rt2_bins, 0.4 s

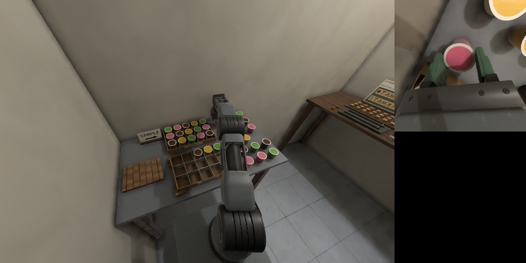R 684 -235 63, 19 -17 -97, -69 -73 0, 50. Camera 19 141 662, 68 -22 -70, -31 -95 0

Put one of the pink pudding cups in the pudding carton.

0 111 148 176 128 128 128 125
